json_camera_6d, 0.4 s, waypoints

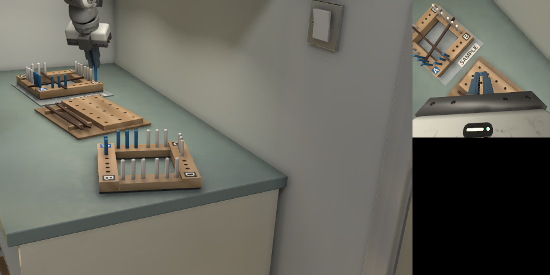R -315 -210 1527, 1 69 72, 99 8 -10, 6. Base. Camera 1303, 5 -93 -36
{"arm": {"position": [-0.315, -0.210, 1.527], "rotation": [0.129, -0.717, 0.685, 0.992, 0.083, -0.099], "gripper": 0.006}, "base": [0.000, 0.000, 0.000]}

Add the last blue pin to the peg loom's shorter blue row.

{"arm": {"position": [-0.279, -0.167, 1.391], "rotation": [-0.032, -0.723, 0.690, 0.997, 0.024, 0.072], "gripper": 0.000}, "base": [0.000, 0.000, 0.000]}
